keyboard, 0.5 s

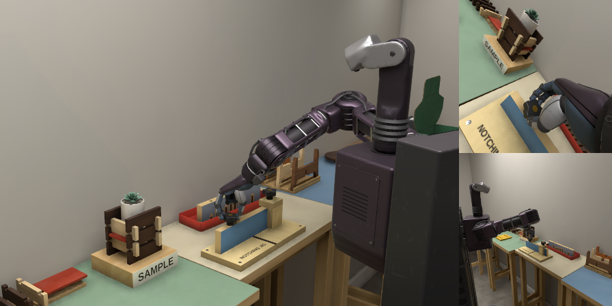R 10 536 1278, 0 100 -1, -94 0 34, 24, tips 8 25 104, 23 63 105, 5 60 104, -8 34 52, -18 33 46. Base. Camera 641, 0 28 96, 100 -1 0

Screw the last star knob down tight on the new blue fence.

> a2 r1 s2 e29 x19 thumb 6 10 -9 index 0 -7 -3 middle -1 -6 -3 ring 0 0 -3 little 0 1 -4
